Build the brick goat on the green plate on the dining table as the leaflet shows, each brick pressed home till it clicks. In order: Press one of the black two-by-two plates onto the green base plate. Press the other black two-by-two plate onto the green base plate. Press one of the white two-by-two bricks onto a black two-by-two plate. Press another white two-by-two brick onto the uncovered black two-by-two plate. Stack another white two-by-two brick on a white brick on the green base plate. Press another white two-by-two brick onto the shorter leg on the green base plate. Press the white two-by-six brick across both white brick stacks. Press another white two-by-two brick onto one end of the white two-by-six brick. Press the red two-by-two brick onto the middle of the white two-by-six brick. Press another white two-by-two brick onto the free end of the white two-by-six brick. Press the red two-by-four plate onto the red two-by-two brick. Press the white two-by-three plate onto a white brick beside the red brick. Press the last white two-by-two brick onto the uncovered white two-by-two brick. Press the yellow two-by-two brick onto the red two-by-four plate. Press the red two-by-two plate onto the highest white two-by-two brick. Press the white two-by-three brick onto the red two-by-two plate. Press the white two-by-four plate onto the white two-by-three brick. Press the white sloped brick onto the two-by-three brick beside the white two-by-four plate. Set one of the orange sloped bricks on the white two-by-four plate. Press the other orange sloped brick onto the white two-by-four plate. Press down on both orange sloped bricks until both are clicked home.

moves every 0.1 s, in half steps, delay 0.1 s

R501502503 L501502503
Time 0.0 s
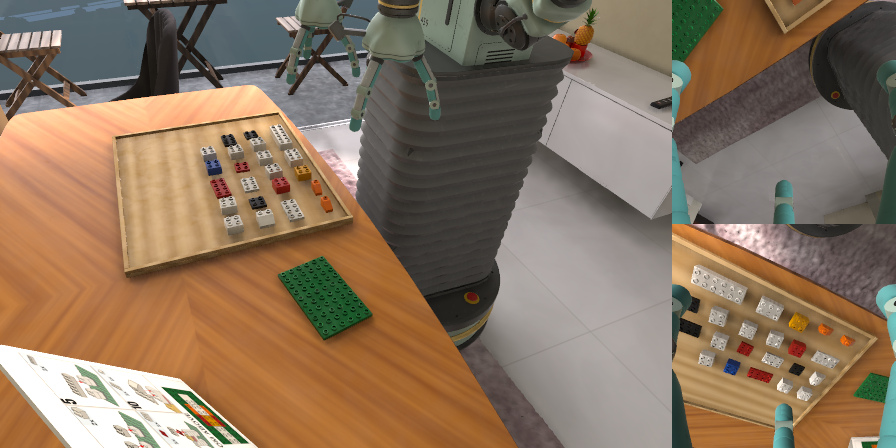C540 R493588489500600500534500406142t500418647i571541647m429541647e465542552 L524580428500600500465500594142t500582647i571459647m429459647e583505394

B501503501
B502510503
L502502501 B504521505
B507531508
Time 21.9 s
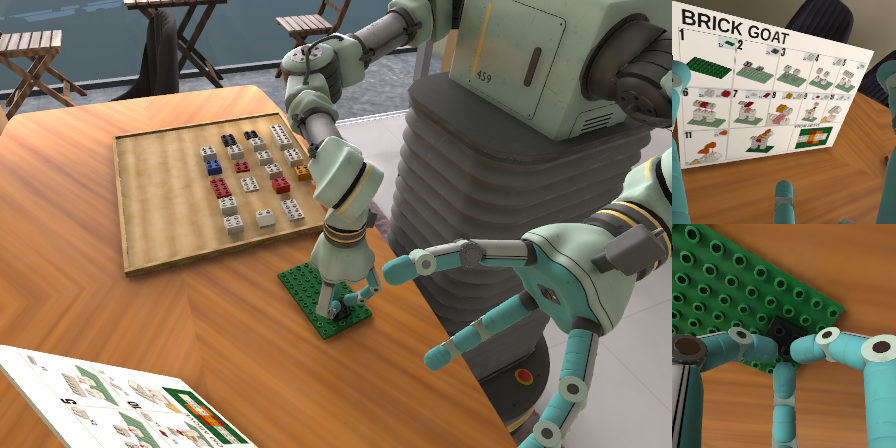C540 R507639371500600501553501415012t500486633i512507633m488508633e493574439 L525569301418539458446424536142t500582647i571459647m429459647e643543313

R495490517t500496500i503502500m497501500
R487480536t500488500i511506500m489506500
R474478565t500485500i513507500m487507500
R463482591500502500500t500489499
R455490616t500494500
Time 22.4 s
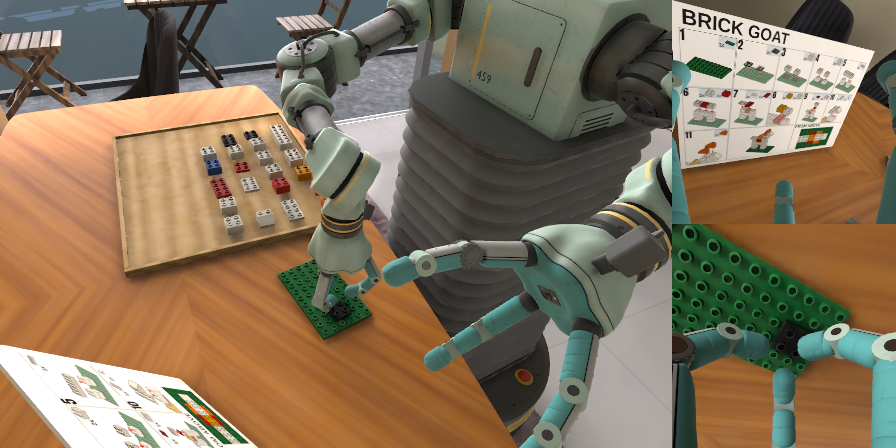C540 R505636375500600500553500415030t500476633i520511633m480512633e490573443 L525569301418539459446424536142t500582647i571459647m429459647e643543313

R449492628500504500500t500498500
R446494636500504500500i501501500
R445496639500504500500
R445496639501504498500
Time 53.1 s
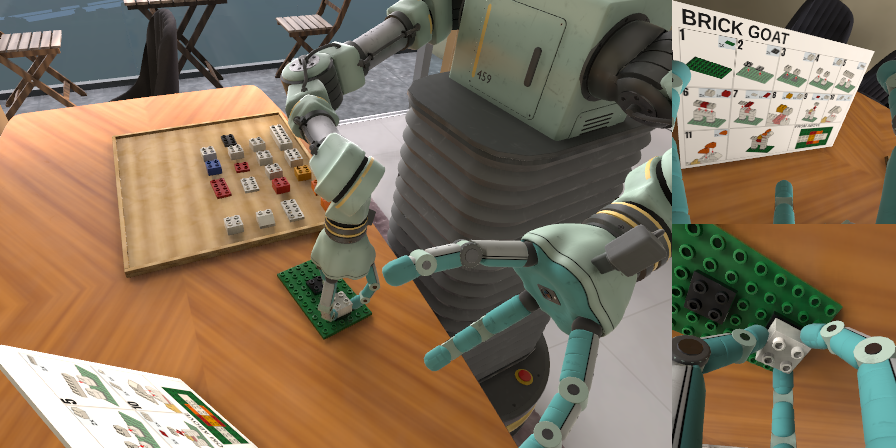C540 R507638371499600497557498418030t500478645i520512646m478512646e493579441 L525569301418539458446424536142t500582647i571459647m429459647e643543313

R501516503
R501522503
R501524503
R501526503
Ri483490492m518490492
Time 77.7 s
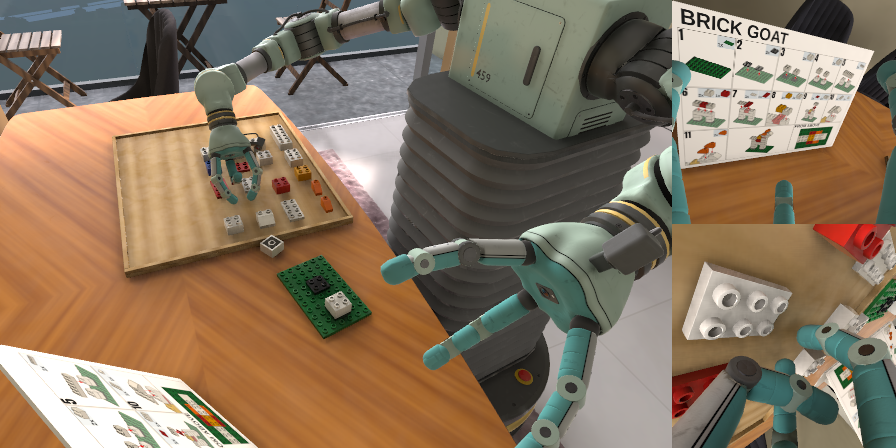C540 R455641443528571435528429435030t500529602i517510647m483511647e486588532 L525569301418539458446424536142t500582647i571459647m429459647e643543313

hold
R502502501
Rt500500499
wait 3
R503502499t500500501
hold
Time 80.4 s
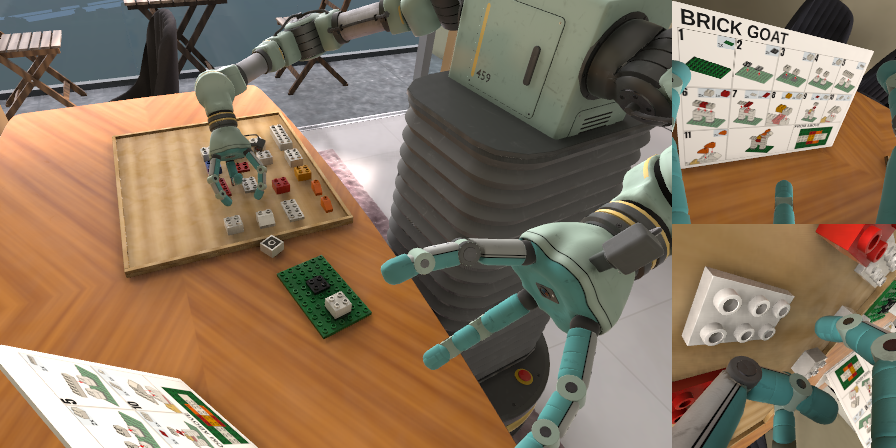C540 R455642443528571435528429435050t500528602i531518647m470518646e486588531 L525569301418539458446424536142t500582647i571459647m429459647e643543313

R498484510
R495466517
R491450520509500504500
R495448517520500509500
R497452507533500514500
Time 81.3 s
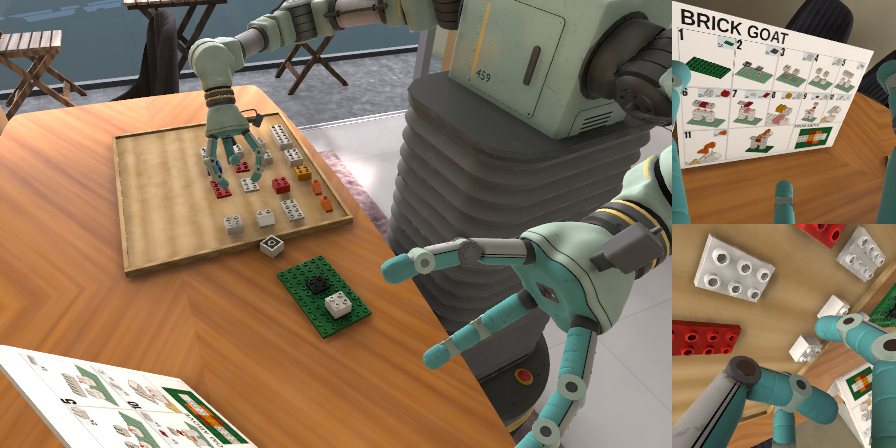C540 R454631446521585451534447422050t500528602i531518647m470518646e482577532 L525569301418539458446424536142t500582647i571459647m429459647e643543313

R511482479547500522500
R509484478547500522500
R510486476545500522500
R513486475544500519500
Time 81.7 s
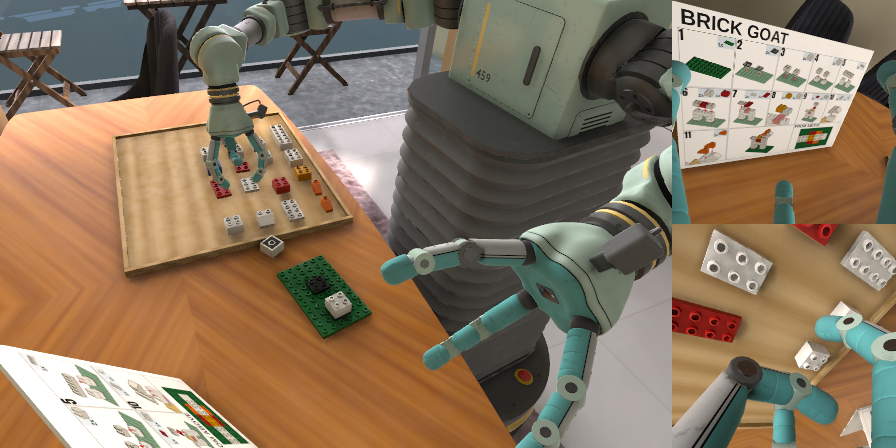C540 R455628443511596475538473412050t500528602i531518647m470518646e477570522 L525569301418539458446424536142t500582647i571459647m429459647e643543313

R514486473540500517500
R511488481529500513500
hold
hold
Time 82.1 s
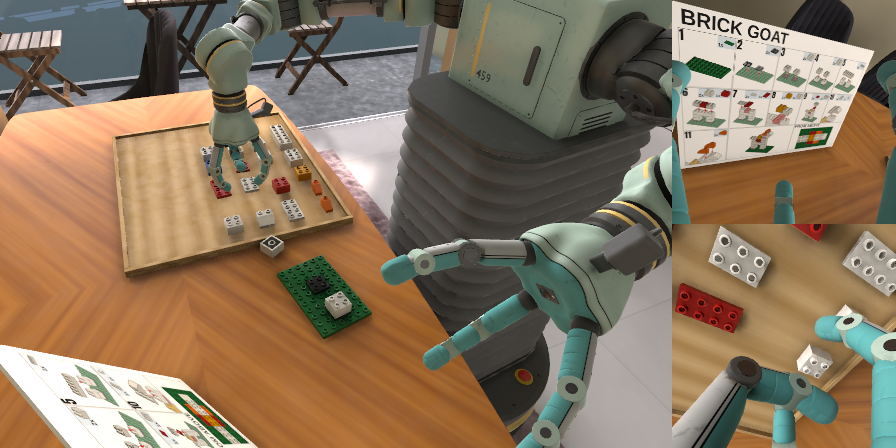C540 R457626439501600497540497408050t500528602i531518647m470518647e473564509 L525569301418539458446424536142t500582647i571459647m429459647e643543313

hold
hold
hold
Rt500473532i495497500m504497500
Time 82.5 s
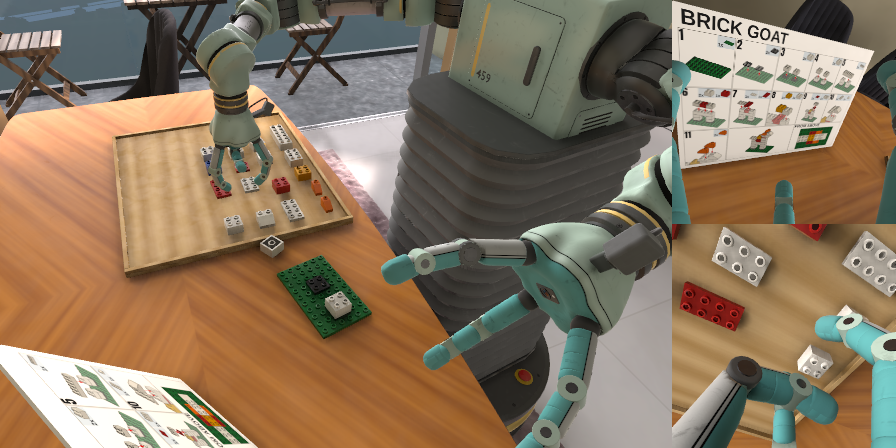C540 R457626439500600500540500408050t500528602i531518647m470518646e472563508 L525569301418539458446424536142t500582647i571459647m429459647e643544313

Rt500442543i502501500m498501500
hold
Rt500463516m496502500
Rt500479505
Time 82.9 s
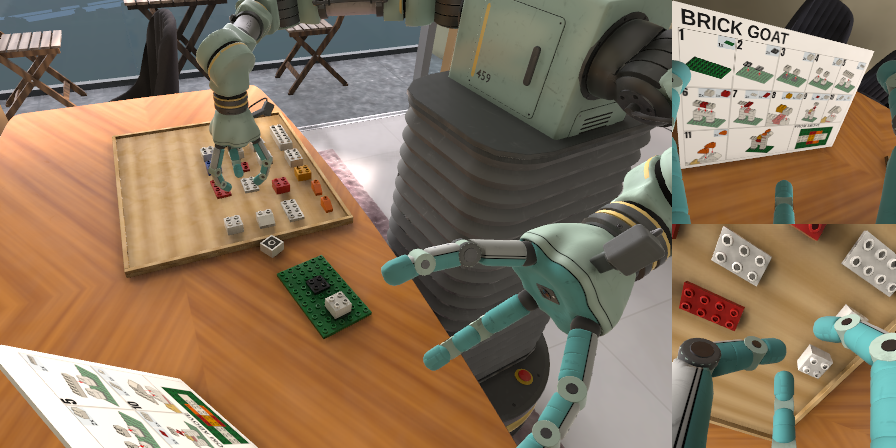C540 R457626439500600500540500408043t500483642i531518647m469518647e472563508 L525569301418539458446424536142t500582647i571459647m429459647e643544313

hold
Rt500493501
hold
hold
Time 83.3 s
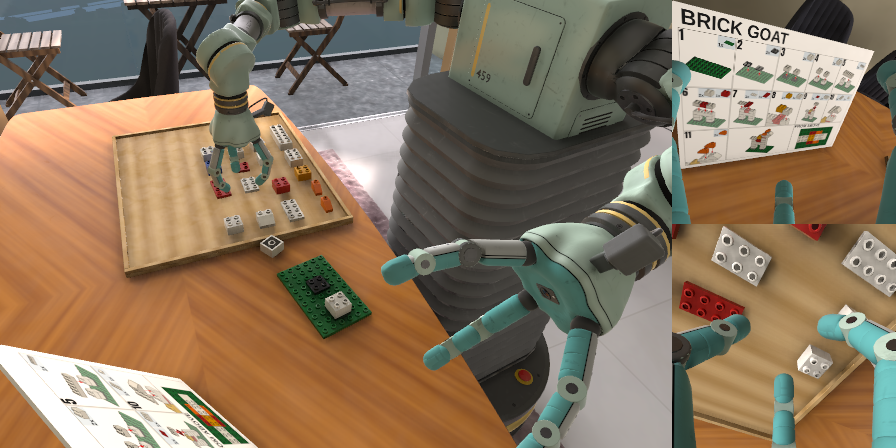C540 R457626439500600500540500408059t500462647i533519647m467519647e472563508 L525569301418539458446424536142t500582647i571459647m429459647e643544313

hold
R510500487500496500500
R520498467500488500500
R538500438500476500500
R551504415500466500500
R561508398500456500500
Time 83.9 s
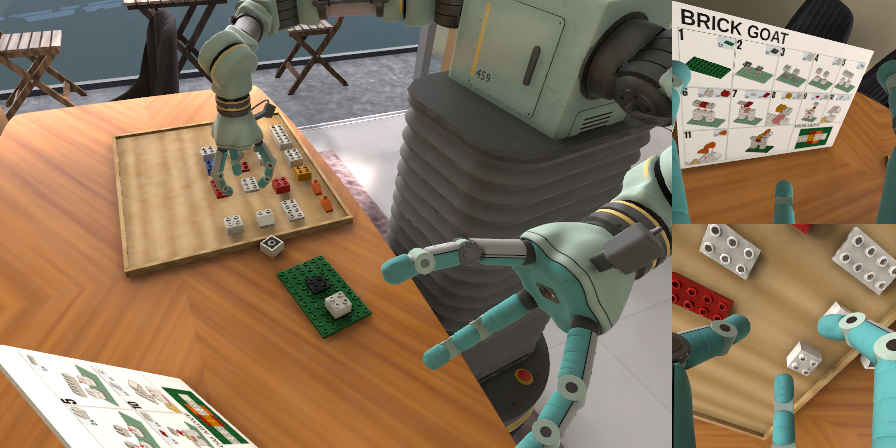C540 R459625435500600500545500411060t500462647i533519647m467519647e472563504 L525569301418539458446424536142t500582647i571459647m429459647e643543313

R567510389500450500500
R563512394498452499500
R556514409498460499500
R543514431498472499500
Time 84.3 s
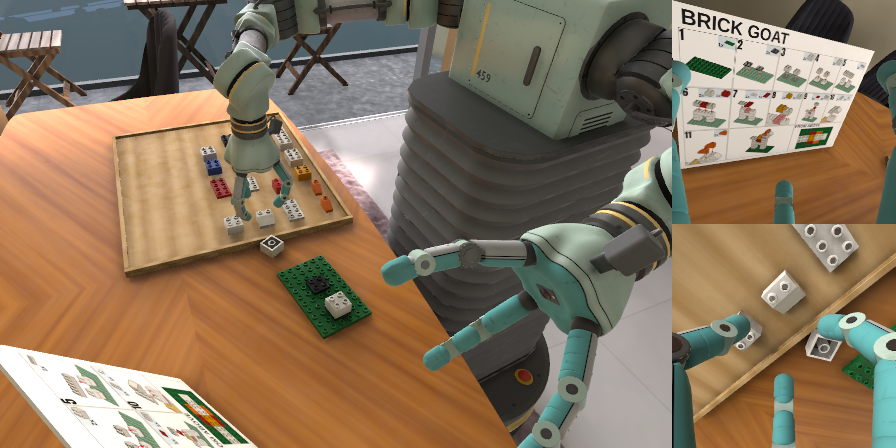C540 R469627418500600501566500425060t500462647i533519647m467519647e472563488 L525569301418539458446424536142t500582647i571459647m429459647e643543314

R531516452499482502500
R518512473499490502500
R510508487
hold
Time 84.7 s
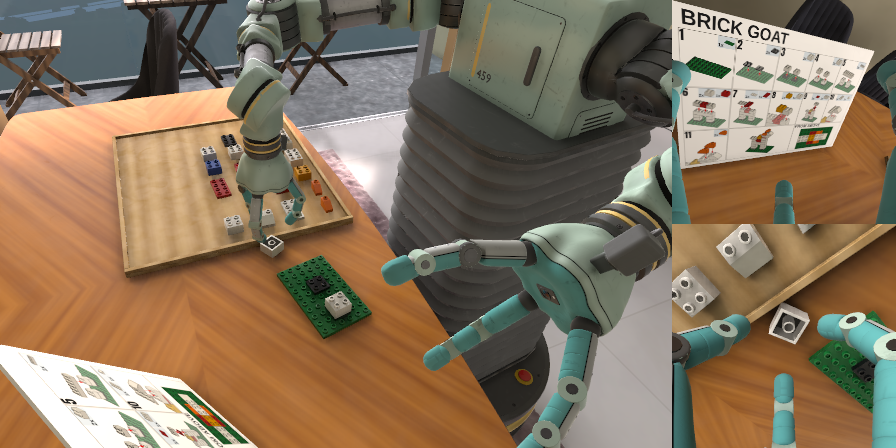C540 R475629408500600500575500434060t500462647i533519647m467519647e473564478 L525569301418539458446424536142t500582647i571459647m429459647e643543313

hold
hold
Rt500510500i496498500m503498500
Rt500515503
Rt500525494
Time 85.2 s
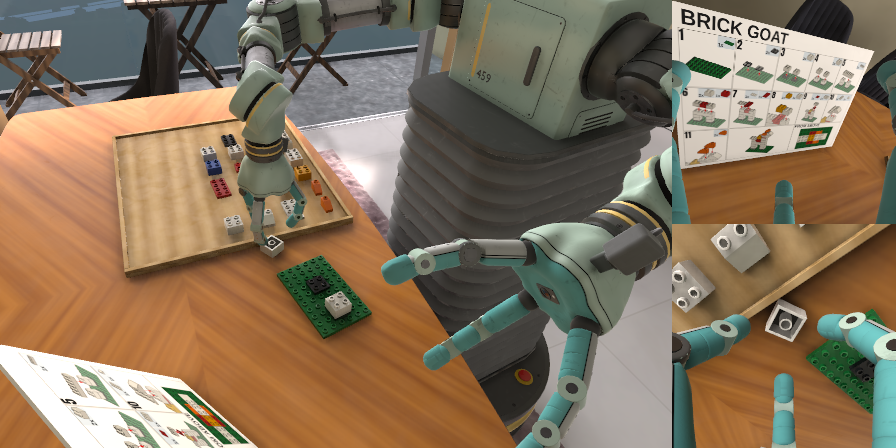C540 R475629407500600500575500434058t500464647i532519647m468519647e473565477 L525569301418539458446424536142t500582647i571459647m429459647e643543313

Rt500532484
Rt500533478
Rt500527479
Rt500521482
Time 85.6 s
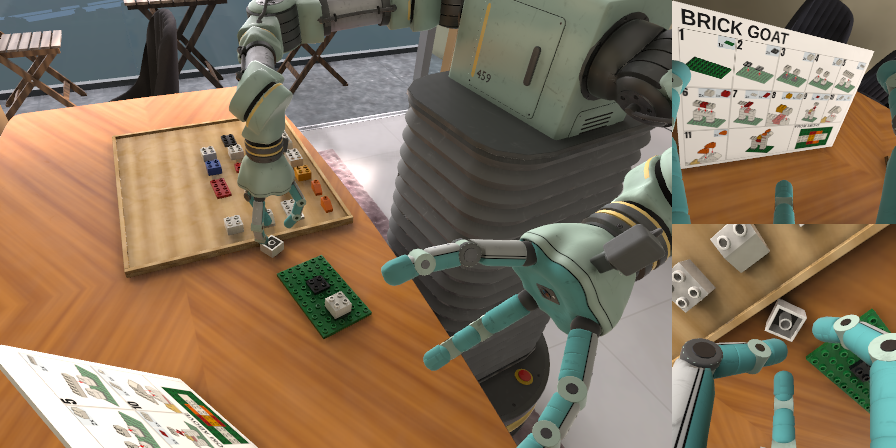C540 R475629407500600500575500434030t500499634i529517647m470517647e473565477 L525569301418539458446424536142t500582647i571459647m429459647e643543313

Rt500517483
Rt500514482
Rt500509485
Rt500504490
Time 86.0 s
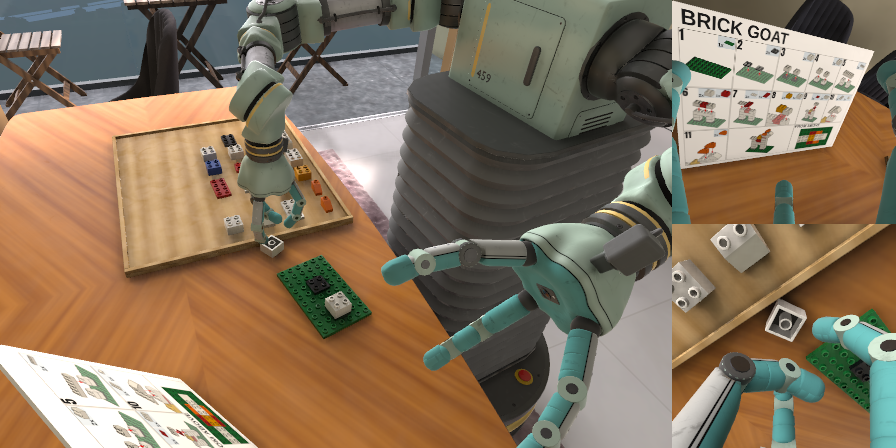C540 R475629407500600500575500434045t500524612i529517647m470517647e473565477 L525569301418539458446424536142t500582647i571459647m429459647e643543313

Rt500501494
Rt500499496
hold
R501500503508498508500t500498500
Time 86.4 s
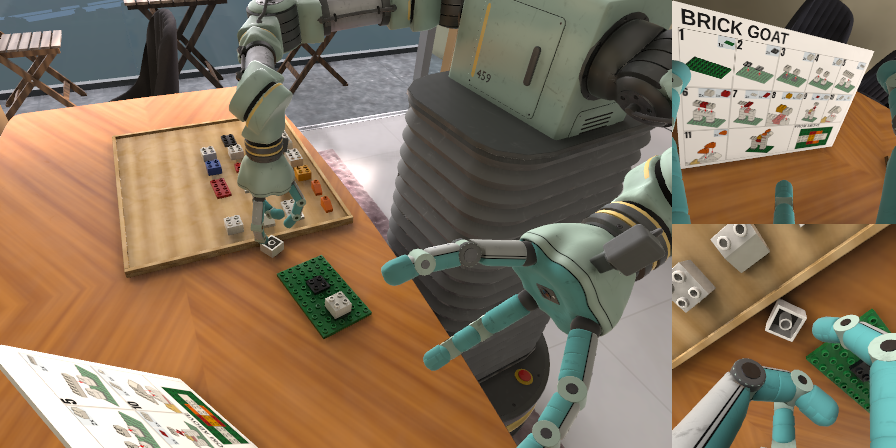C540 R475629407500600500575500434048t500528600i529517647m470517647e473565477 L525569301418539458446424536142t500582647i571459647m429459647e643543313

R504500502520496524500t500499500
R504500500534494538500t500499499
R504500500542494550500t500500498
R504500500544494554500t500500498
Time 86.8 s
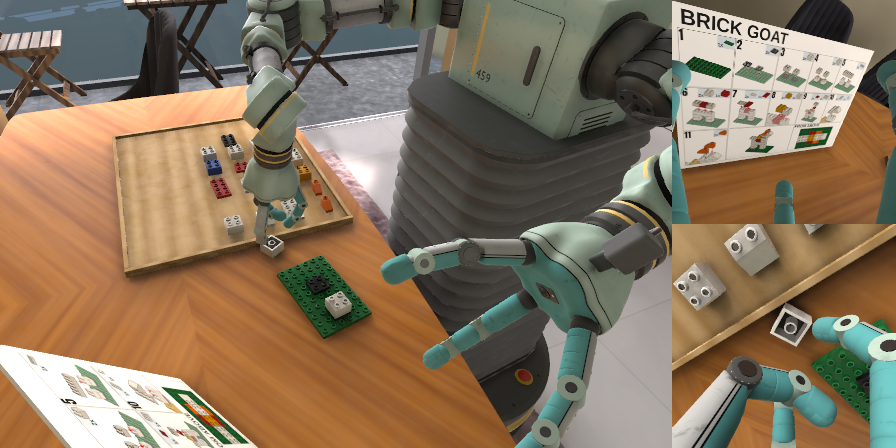C540 R475629407487599511576517437047t500526599i529517647m470517647e474561472 L525569301418539458446424536142t500582647i571459647m429459647e643543314

R504500500544494556500
R504502502544494556500
R502502501543494558500
R501510503536496548500t500501501
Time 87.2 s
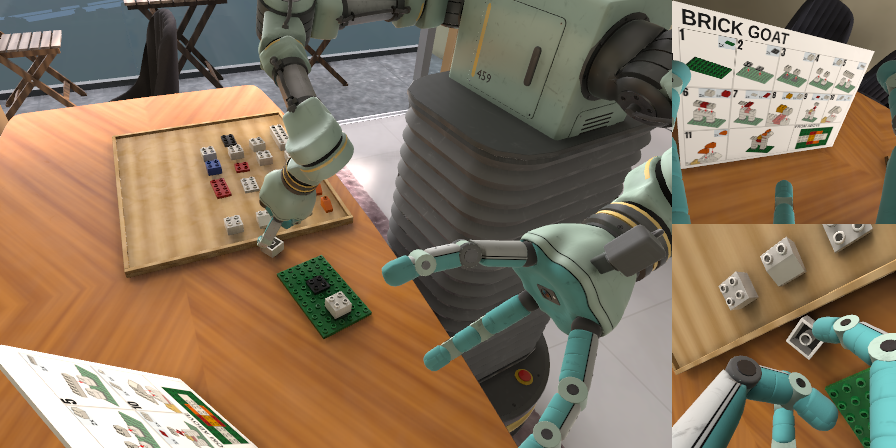C540 R475629408458585533567553448047t500526597i529517647m470517647e481554453 L525569301418539458446424536142t500582647i571459647m429459647e643543313

R502528501
R501544503t500501502
R501554503502500505500t500501502
R501552503t500501503
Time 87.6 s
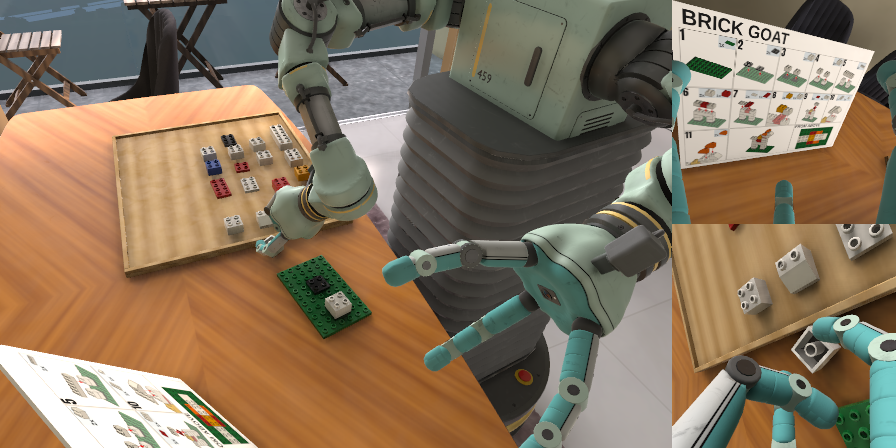C540 R474633408445571543557570457048t500528599i529517647m470517647e489554441 L525569301418539458446424536142t500582647i571459647m429459647e643543313

R501542503t500501503
R501530503
hold
hold
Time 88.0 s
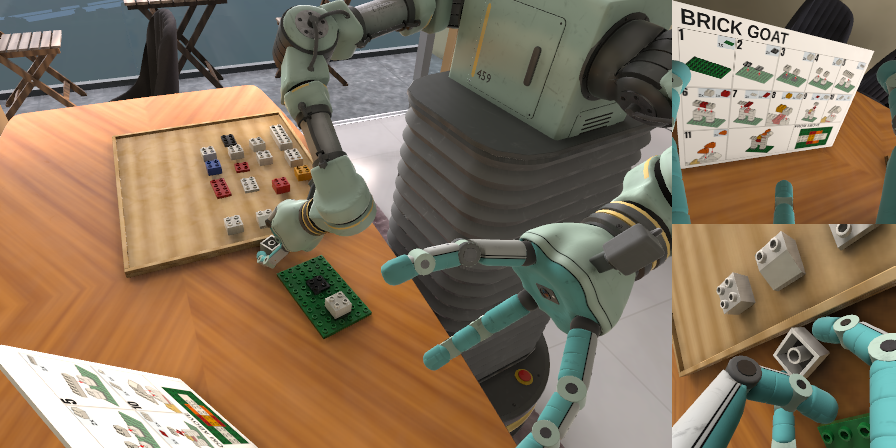C540 R474639408444571543556570457048t500529602i529517647m470517647e490560440 L525569301418539459446424536142t500582647i571459647m429459647e643543313

hold
Rt500500499
Rt500499500
Ri497498501m504498501
Rm503499501
Rm503498501
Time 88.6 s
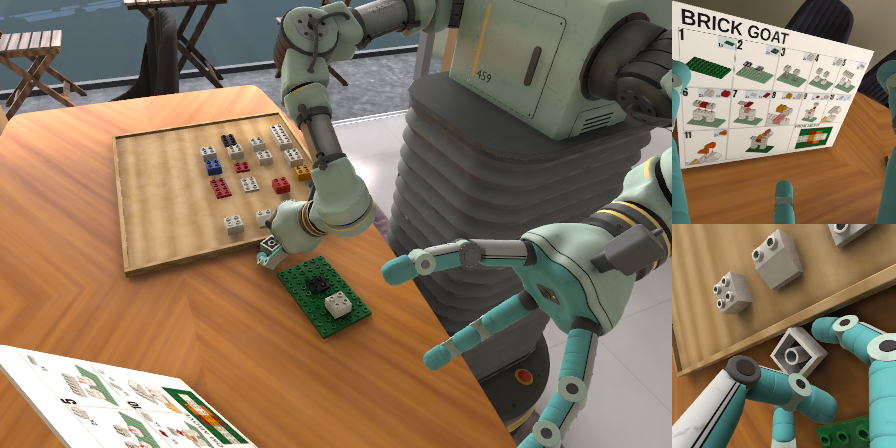C540 R474640408444571542557570457046t500528602i528516647m471516647e490561440 L525569301418539458446424536142t500582647i571459647m429459647e643543313

Ri497498501m503498501
Ri496498500m504498500
Rt500501499i496498500m504498500
Ri495497499m505497499
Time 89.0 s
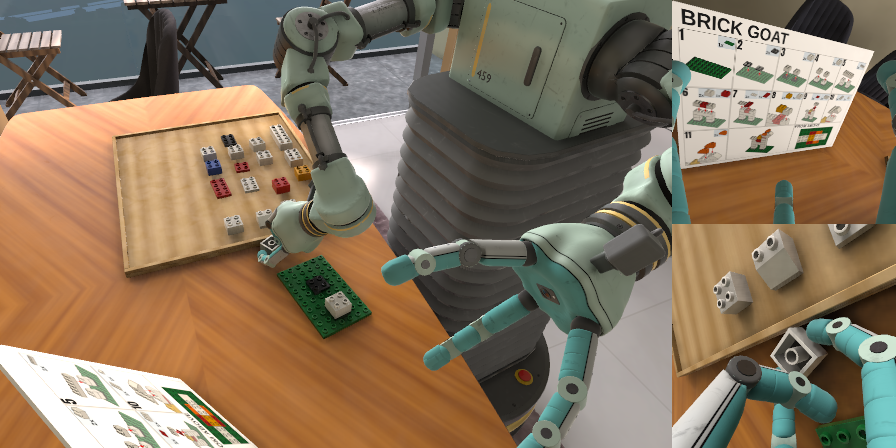C540 R474640408444571542557570457040t500528602i524514648m475514648e490561440 L525569301418539458446424536142t500582647i571459647m429459647e643543313

Rt500501500i495497499m505497499
Ri495497499m505497499
hold
hold
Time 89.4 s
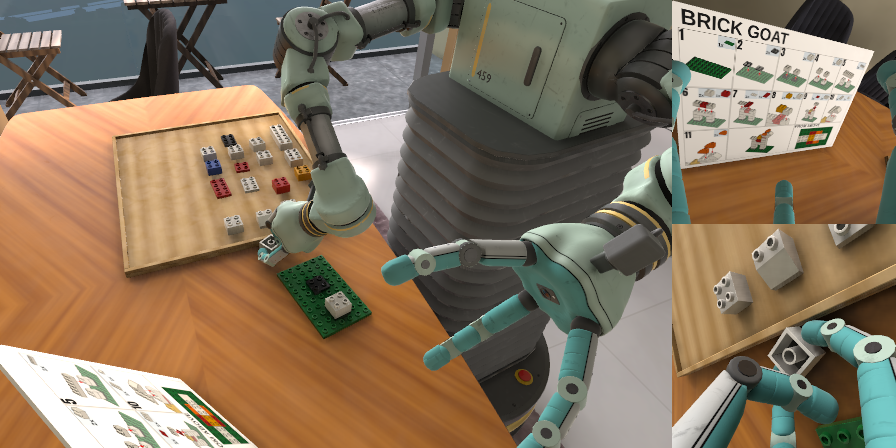C540 R474640408444571542557570457037t500529602i522511648m478512648e490561440 L525569301418539458446424536142t500582647i571459647m429459647e643543313

Ri496500500m504500500
Rt500499499
Rt500499500
hold
R501496503
